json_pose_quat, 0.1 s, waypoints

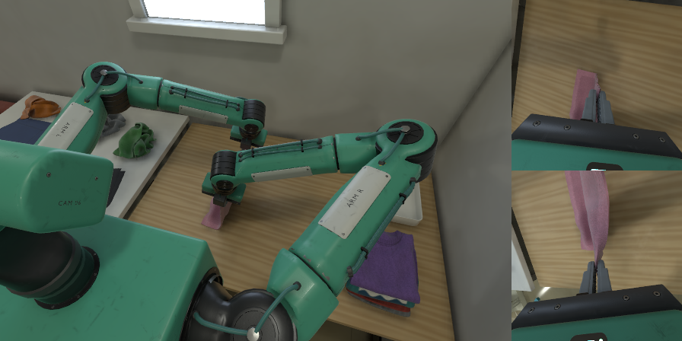R 407 -31 190, 13 25 -96, 3 -97 -25, 4. L 638 -33 191, 25 26 -93, 7 -97 -25, 4. Base. Camera 16 -287 871, 60 22 -77, 28 -96 -5
{"right": {"position": [0.407, -0.031, 0.190], "rotation": [0.126, -0.990, -0.008, -0.066], "gripper": 0.004}, "left": {"position": [0.638, -0.033, 0.191], "rotation": [0.128, -0.983, -0.016, -0.129], "gripper": 0.004}, "base": [0.000, 0.000, 0.000]}

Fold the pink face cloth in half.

{"right": {"position": [0.407, -0.069, 0.159], "rotation": [0.120, -0.991, -0.004, -0.067], "gripper": 0.000}, "left": {"position": [0.637, -0.070, 0.160], "rotation": [0.130, -0.983, -0.016, -0.129], "gripper": 0.000}}
